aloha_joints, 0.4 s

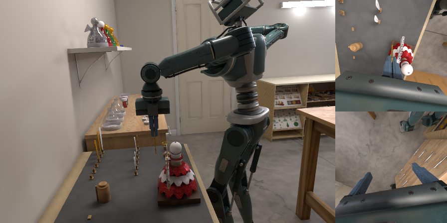R joints 42 119 -24 130 -60 91 -156, 248 -397 1186, 0 0 -100, 0 100 0, 110. L joints 75 139 -94 99 -77 74 -90, 47 648 1028, 5 -4 -100, -73 -69 -1, 1. Torso joints 481. Base. Camera -484 1193 1306, 63 -73 -26, -77 -64 -5
[1.302, 2.428, -1.646, 1.720, -1.338, 1.286, -1.572, 0.01, 0.728, 2.083, -0.422, 2.269, -1.048, 1.595, -2.722, 1.00, 0.481, 0.000, 0.000, 0.000]

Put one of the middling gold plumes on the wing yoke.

[1.361, 2.404, -1.665, 1.289, -1.196, 1.450, -1.995, 0.00, 0.728, 2.084, -0.423, 2.269, -1.049, 1.595, -2.722, 1.00, 0.481, 0.000, 0.000, 0.000]
